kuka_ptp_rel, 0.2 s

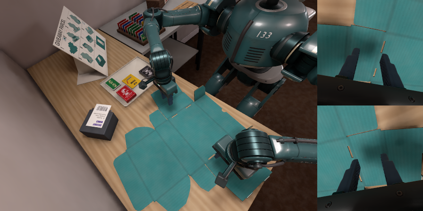R joints 99 24 -91 89 -80 88 -114, 484 -59 72, 0 8 -100, -2 -100 -8, 39. L joints 92 52 -82 91 96 -96 38, 496 270 72, 0 -9 -100, -3 -100 9, 39. Torso joints 246. Base. Camera 690 276 617, -24 -50 -83, -81 58 -12

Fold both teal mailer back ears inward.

R: PTP_REL {A1 0.30, A2 -2.27, A3 0.56, A4 -7.71, A5 0.46, A6 1.62, A7 -5.24}
R: GRIP(47.2)
L: PTP_REL {A1 0.79, A2 -3.88, A3 0.42, A4 -8.10, A5 -0.60, A6 -1.44, A7 -4.15}
L: GRIP(47.3)
